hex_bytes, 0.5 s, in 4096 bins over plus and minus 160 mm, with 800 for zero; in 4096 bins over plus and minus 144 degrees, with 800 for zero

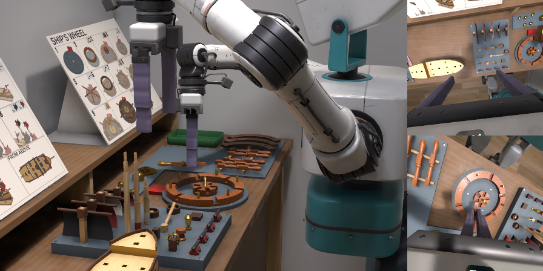R -32 515 1568, -1 97 -24, -5 -24 -97, 9. L -84 294 1162, 0 100 0, 26 0 97, 128. Base. Camera 584, 0 27 96, 100 1 0

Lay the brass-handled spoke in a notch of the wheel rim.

78C88A98D7F27E0883FFF800800800800800800000800800800
